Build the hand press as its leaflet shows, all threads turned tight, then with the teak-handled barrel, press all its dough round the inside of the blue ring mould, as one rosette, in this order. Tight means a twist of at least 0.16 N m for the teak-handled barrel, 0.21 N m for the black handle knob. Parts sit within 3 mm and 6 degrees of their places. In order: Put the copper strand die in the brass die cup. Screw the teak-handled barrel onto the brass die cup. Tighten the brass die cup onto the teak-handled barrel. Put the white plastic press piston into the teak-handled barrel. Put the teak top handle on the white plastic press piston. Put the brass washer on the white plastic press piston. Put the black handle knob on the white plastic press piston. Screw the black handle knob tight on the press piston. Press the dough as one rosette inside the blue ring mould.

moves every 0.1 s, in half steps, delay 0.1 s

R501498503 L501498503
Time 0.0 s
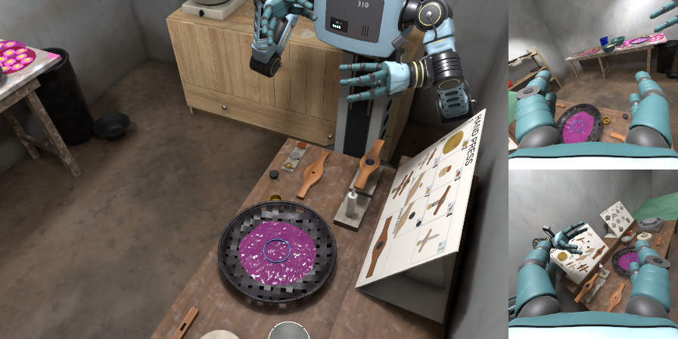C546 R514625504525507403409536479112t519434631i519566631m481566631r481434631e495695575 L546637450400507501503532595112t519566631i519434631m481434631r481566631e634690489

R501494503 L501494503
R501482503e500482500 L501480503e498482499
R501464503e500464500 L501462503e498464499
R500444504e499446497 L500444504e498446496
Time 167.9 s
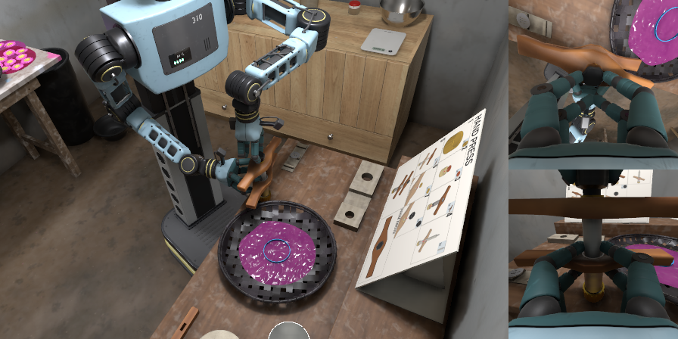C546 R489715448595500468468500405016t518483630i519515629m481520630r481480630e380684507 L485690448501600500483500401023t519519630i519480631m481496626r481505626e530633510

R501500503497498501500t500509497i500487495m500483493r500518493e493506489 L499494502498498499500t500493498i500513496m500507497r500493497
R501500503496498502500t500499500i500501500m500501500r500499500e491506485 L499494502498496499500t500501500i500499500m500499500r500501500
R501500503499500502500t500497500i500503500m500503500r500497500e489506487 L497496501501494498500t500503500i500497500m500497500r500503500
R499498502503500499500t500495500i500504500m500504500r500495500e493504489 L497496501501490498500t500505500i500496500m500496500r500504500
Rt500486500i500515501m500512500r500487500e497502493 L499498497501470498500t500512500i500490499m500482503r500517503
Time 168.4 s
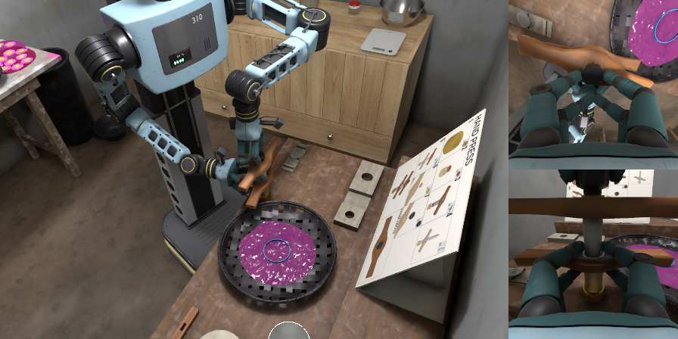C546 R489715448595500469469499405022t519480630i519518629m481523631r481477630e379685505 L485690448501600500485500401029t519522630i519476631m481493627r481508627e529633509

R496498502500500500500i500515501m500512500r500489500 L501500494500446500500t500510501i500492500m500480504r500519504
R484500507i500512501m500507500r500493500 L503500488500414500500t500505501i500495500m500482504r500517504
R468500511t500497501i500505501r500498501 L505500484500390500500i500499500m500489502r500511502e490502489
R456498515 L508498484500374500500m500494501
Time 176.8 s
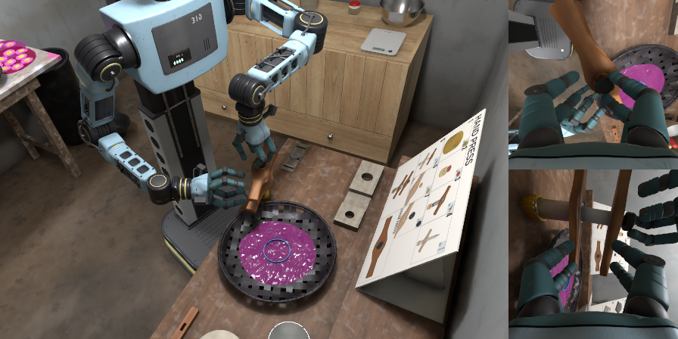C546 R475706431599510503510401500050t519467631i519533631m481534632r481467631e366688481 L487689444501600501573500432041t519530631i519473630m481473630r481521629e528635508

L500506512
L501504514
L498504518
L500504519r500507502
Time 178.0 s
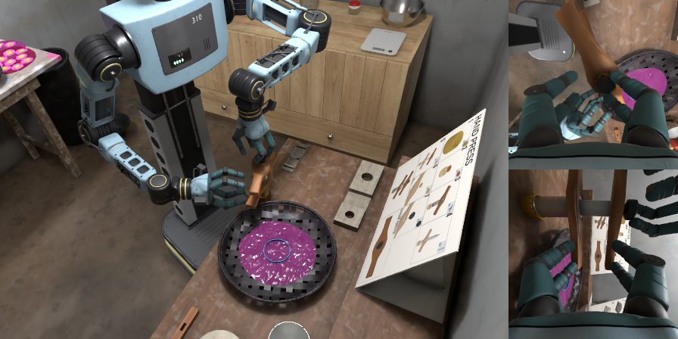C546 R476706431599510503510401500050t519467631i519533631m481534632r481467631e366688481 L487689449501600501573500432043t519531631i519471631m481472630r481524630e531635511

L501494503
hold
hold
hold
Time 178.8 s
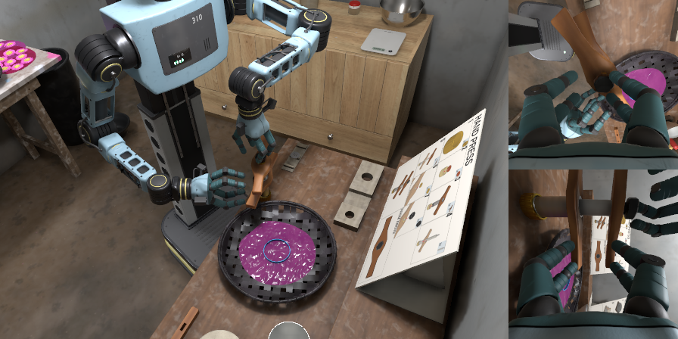C546 R476706431599510503510401500050t519467631i519533631m481534632r481467631e366688481 L487687449501600502574500432042t519529631i519471631m481472630r481528631e531634511

L501482503
L501482503
L499486502m500499500
L499490502
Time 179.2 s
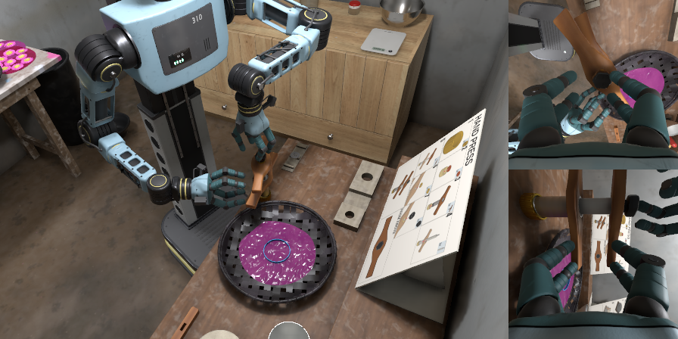C546 R476706431599510503510401500050t519467631i519533631m481534632r481467631e366688481 L487685449501600502574500432045t519530631i519470631m481469631r481530631e531633511

hold
hold
hold
hold
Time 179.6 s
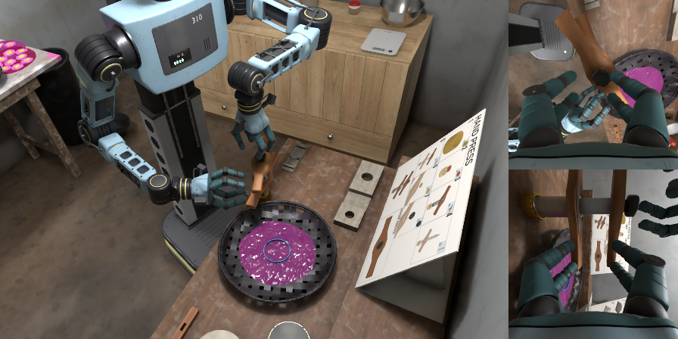C546 R476706431599510503510401500050t519467631i519533631m481534632r481467631e366688481 L487684449501600502574500432045t519530631i519470631m481469631r481530631e531633511

L502502492500482500500e498492496
L506504483500462500500e492496490
L508504475500444500500
L509506473500438500500
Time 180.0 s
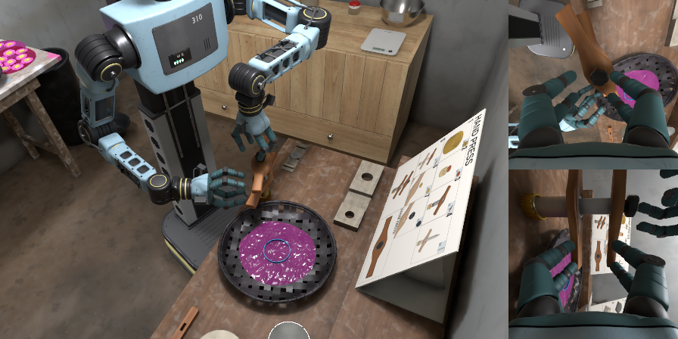C546 R476706431599510503510401500050t519467631i519533631m481534632r481467631e366688481 L488685447501600502583501445045t519530631i519470631m481469631r481530631e530632510

L508512475500444500500
L507520481498456499500
L505528489498472499500
L502534497
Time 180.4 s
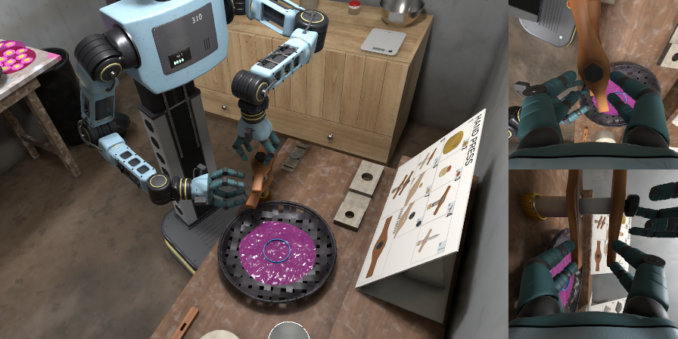C546 R476706431599510503510401500050t519467631i519533631m481534632r481467631e366688481 L489687443500600502595500469045t519530631i519469631m481469631r481530631e528634508

L500526500
L501516503
hold
hold
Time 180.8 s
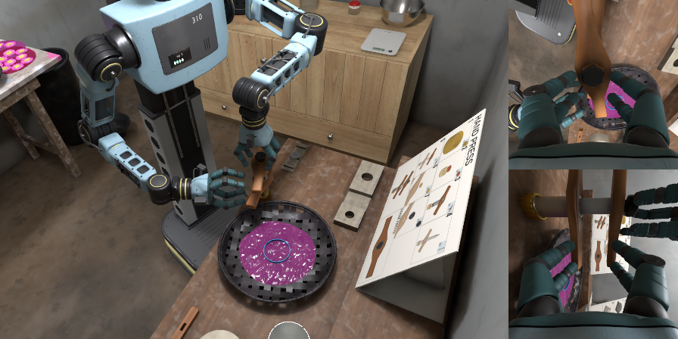C546 R476706431599510503510401500050t519467631i519533631m481534632r481467631e366688481 L489691443500600502596500471045t519530631i519469631m481469631r481530631e528636508

hold
Lt500494500i500506500m500506500r500494500
Lt500488500i500512500m500512500r500488500
L499498502500502500500t500488500i500512500m500512500
L498498503500506500500t500490500i500511500m500512500r500489500
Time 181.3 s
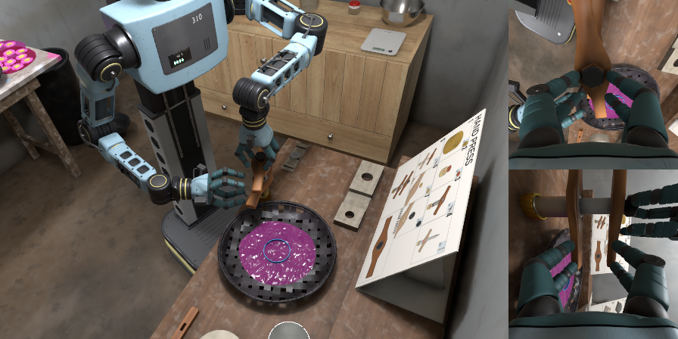C546 R476706431599510503510401500050t519467631i519533631m481534632r481467631e366688481 L489691443500600502596500471028t519521631i519477631m481478631r481521631e528636508

L498498503500508500500t500490496i500517494m500516494r500485495
L498500503500508500500t500476487i500539478m500534479r500466480
L498500503500508500500t500464476i500552457m500544461r500456462
L498498503500510500500t500464476i500551456m500534468r500465467
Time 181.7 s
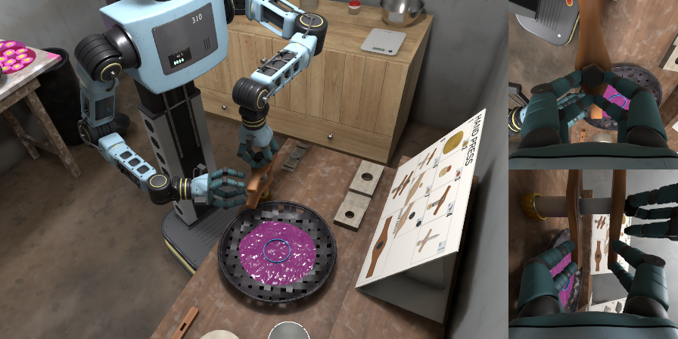C546 R476706431599510503510401500050t519467631i519533631m481534632r481467631e366688481 L489691443500600502594500467023t519518630i519479631m481496625r481505625e527636508

L495498504500522500500t500463477i500553454m500535469r500465468
Rm500499500 L495498504500536500500m500534469
Rm500499499 L492498505500546500500
L491498506500550500500t498463477
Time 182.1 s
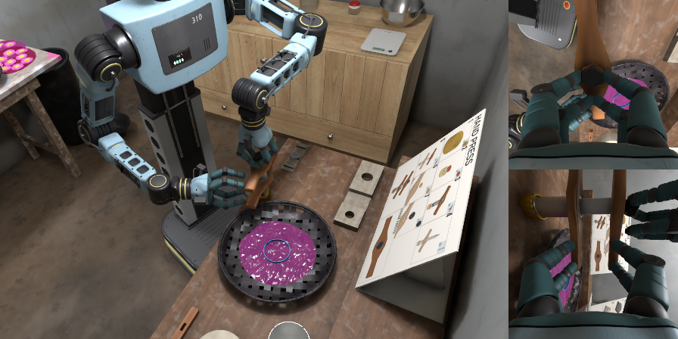C546 R475706431599510503510401501050t519467631i519533631m481533631r481467631e366688481 L488691443500600502588501453022t520518630i519480631m481496625r481505625e527636508

L493498507498538499500
hold
hold
L498498503500506500500
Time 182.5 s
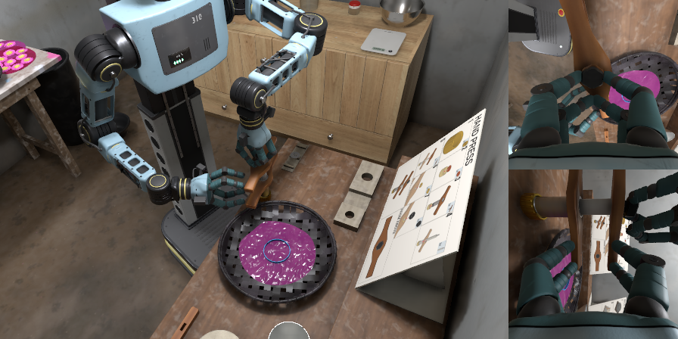C546 R475706431599510503510400501050t519467631i519533631m481532630r481467631e366688482 L488691443501600501580500440023t519518630i519479631m481496625r481505625e528636508

Rm500500501
hold
R501500503t500494500i500506500m500507501r500494500 Lt500470484i500545469m500528478r500471477
R496502507502498489500t500482500i500518500m500522501r500482500 L498496503500500500500t500489496i500518493m500511494r500489494
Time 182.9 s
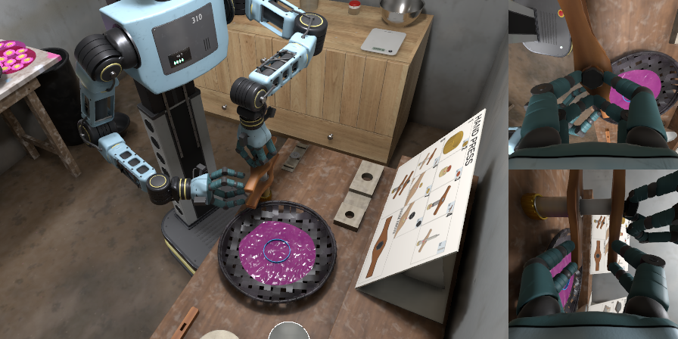C546 R475706431599510503510400500051t519466631i519534631m481532631r481466631e366688482 L488691443501600502580500439023t519518630i519479631m481496625r481505625e528636508

R490504508501500479500t500477500i500524500m500532499r500477500 Lt500501500i500499500m500499500r500501500
R490502505501500479500m500533497 L498498503500502500500t499503500i500497500m500497500r500503500
Rm500521496 L498498503500506500500t500505500i500495500m500496500r500504500
Rm500502499 Lt500518500i500484499m500477504r500522503
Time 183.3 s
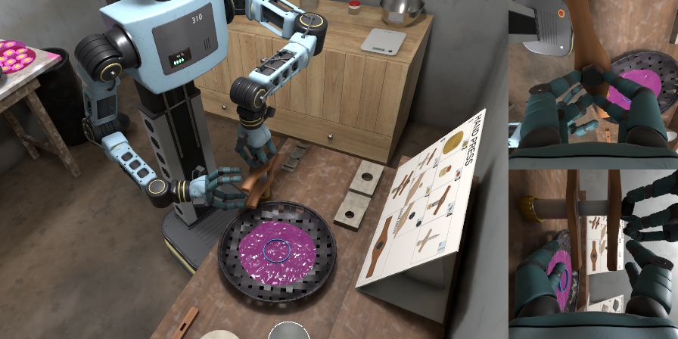C546 R474707431600501503501400500096t519444632i519556631m481565630r481445632e369688485 L488691444501600502579501439030t518522630i519476631m481493625r481508626e527636508

Rm500493501 L499496502500500500500t500529500i500473499m500463505r500536505
Rm500491502 L499480502t500532501i500470500m500457505r500543505
L499460502500494500500t500520500m500468502r500532502e500478496
L497442501505478508500t500509500m500481500r500519500e500474496
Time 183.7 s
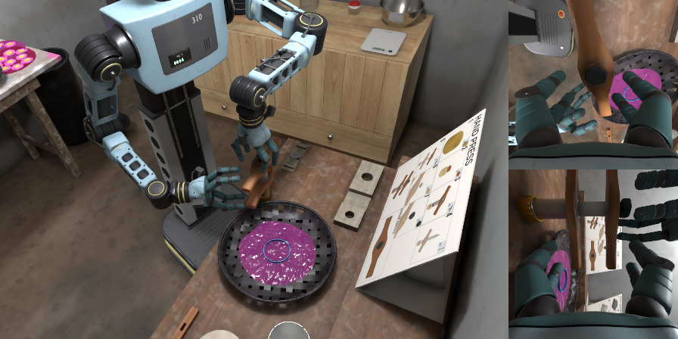C546 R474707431600500503500400500098t519443631i519557631m481558631r481444632e369688485 L488688443500600502579501439092t519555631i519447632m481452632r481548632e527634508

L491432499510456518500m500491499e499476495
L480428497515434530500
L468430499515416540500
L455442508513408548500r500501500
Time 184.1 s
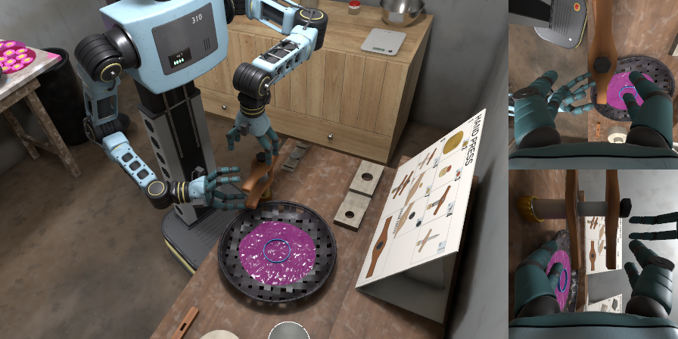C546 R474707431600500503500400500098t519443631i519557631m481557631r481444632e369689485 L485678443486599506593515466098t519557631i519443631m481444631r481556632e528632507

L449462518508402552500m500499500
L453488530501402552500
L460510539494400552500e558564601
L470526545488400551500
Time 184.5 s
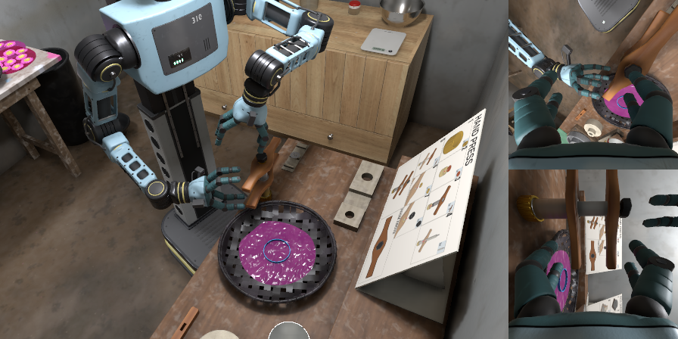C546 R474707431600500504500400500098t519443631i519557631m481557631r481444632e369689485 L477674446460591493590541517098t519557631i519443631m481443631r481557631e534639516

L479538550480400549500
L485544552472400546500
L488548554467402543500
L490548555461402537500
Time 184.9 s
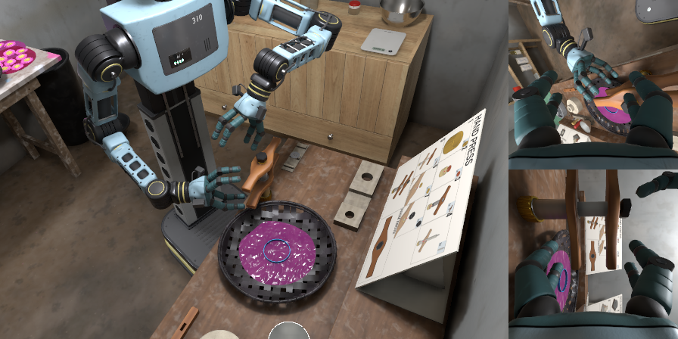C546 R474707431600500504500400500098t519443631i519557631m481557631r481444632e369689485 L475681452453576456556565552098t519557631i519443631m481443631r481557631e541650540

L490550555457404532500
L490546550452404525500
L492544547448404520500
L499542544446400512500
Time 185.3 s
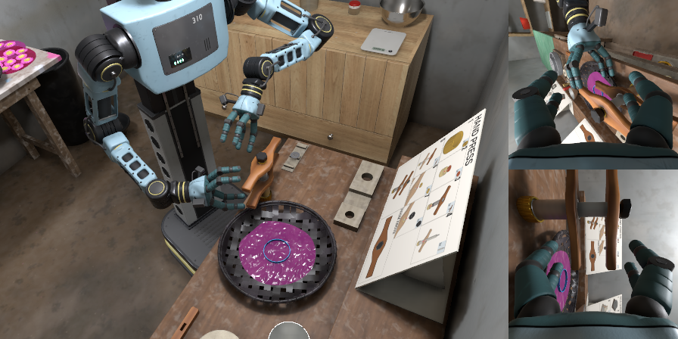C546 R474706432600500504500400500098t519443631i519557631m481557631r481444632e369689485 L474689459476556420516583553098t519557631i519443631m481443631r481557631e534667562

L506546544444398503500
L511550544447396495500
L514556546449396488500
L522560544451398480500e331562516
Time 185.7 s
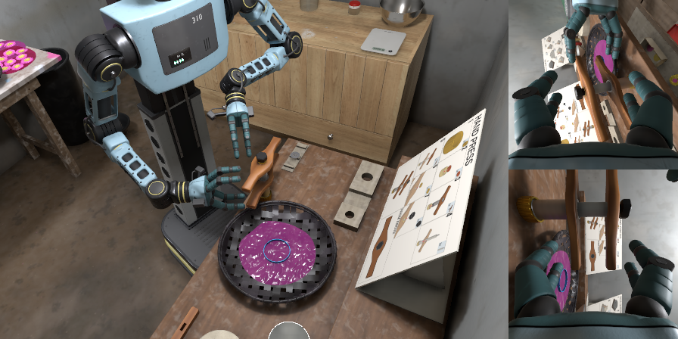C546 R474706432600500504500400500098t519443631i519557631m481557631r481444632e369689485 L478697464525530408492595529098t519557631i519443631m481443631r481557632e507684578

L530558539455404475500e357548476
L534544528462418474500e393538453
L536530515470434477500
L528518508482456484500
